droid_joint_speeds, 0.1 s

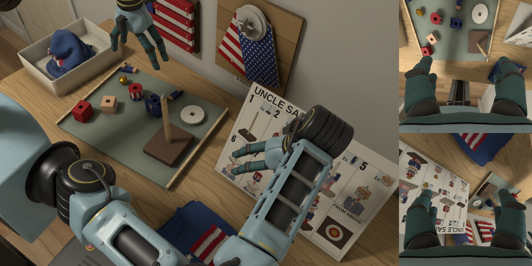R joints 68 108 -54 103 -59 95 62, 342 -467 293, 13 35 -93, -50 83 24, 112, tips 19 -66 131, 19 66 131, -19 66 131, -19 -66 131. L joints 118 2 -93 69 -63 98 -21, 446 -57 349, 0 0 -100, 0 -100 0, 112, tips 19 66 131, 19 -66 131, -19 -66 131, -19 66 131. Torso joints 698. Base. Camera -70 -560 935, 51 32 -80, 53 -85 -1

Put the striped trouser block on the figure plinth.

[1.14, -0.47, -0.96, -0.30, -0.17, 0.29, -0.91, 0.00, 0.000, 0.000, 0.000, 0.000, 0.000, 0.000, 0.000, 0.000, 0.000, 0.000, 0.000, 0.000, 0.00, 0.00, 0.00, 0.00, 0.00, 0.00, 0.00, 0.00, 0.000, 0.000, 0.000, 0.000, 0.000, 0.000, 0.000, 0.000, 0.000, 0.000, 0.000, 0.000, 0.000, 0.000, 0.000, 0.00]
